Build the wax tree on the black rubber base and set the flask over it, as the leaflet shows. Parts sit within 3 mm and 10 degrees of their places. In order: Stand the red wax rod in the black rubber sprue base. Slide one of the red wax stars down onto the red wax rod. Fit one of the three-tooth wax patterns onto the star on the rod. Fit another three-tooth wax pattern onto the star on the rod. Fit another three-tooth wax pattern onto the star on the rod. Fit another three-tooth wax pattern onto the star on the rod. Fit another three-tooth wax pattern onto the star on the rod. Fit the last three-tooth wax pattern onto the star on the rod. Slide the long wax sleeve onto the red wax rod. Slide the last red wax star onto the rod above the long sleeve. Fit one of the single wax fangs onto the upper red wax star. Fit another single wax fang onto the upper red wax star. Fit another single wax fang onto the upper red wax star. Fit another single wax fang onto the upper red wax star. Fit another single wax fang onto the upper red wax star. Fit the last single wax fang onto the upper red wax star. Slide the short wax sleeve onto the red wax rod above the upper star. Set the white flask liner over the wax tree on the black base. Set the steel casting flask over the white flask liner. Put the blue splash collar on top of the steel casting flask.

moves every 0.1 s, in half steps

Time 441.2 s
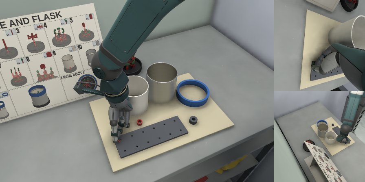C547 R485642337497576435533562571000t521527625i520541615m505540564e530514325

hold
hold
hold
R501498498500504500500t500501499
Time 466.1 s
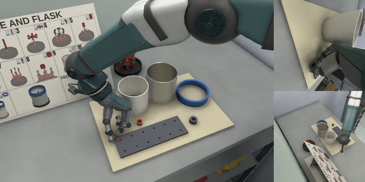C547 R485642338506573432578539549004t521520625i520538612m505540564e527540325

R500496500t500501500
hold
Rt500501500
hold
hold
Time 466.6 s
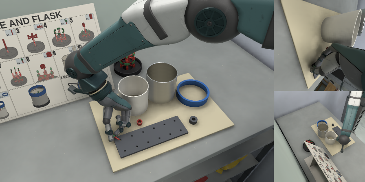C547 R485642338506573432578539549004t521521625i520538612m505540564e527539325

R500498500500500503500
R502498501502500504500
R502498501504500508500
R501498498502498510500
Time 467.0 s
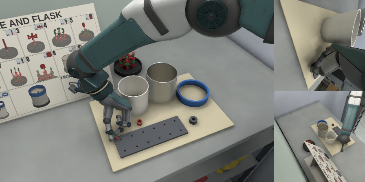C547 R485642338504574433577541549004t521521625i520538612m505540564e527536325

R503498497504498511500
R504498498505498512500
R504496498506498515500
R505496497506498515500
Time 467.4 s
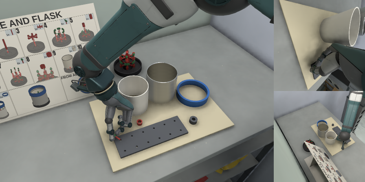C547 R485641338498576435572546552004t521521625i520538612m505540564e528527325

R505498497506498515500
R505498497506498515500
R508498496506498515500
R508496496507500514500
